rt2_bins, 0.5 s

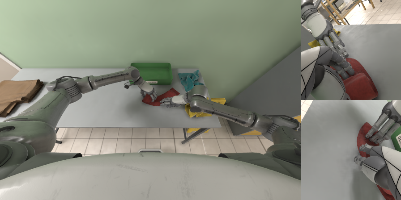R 461 -181 805, -5 -12 -99, 41 90 -13, 40, tips 30 105 101, 29 155 105, 5 168 107, -19 157 106. L 546 16 820, -3 -6 -100, 41 91 -6, 58, tips 12 -14 134, 25 -89 135, 6 -87 135, -12 -87 131. Base. Head 0 57. Camera 124 -1 1454, 54 0 -84, 0 -100 0

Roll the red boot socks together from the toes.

0 128 128 128 128 128 128 161 128 128 128 128 128 128 128 126 130 128 128 128 131 133 129 128 128 128 155 128 124 127 128 132 128 128 131 127 128 133 128 128 128 128 128 128
